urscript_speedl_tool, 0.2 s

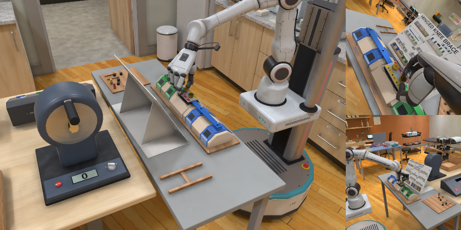R 67 731 1201, 0 100 0, -55 0 -83, 16, tips 23 39 154, 27 90 156, 9 63 99, -14 59 88, -30 58 79. Base. Camera 825, 1 59 81, 100 -2 0

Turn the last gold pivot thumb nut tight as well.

speedl(in_tool([0.000, 0.000, 0.000, 0.00, 0.00, 0.00]), a=5)
rq_move(234)
set_thumb([-0.058, 0.021, 0.000])
set_index([0.051, -0.021, 0.000])
set_middle([0.000, 0.000, 0.000])
set_ring([0.000, 0.000, 0.000])
set_little([0.000, 0.000, 0.000])
set_base([0.000, 0.000, 0.00])
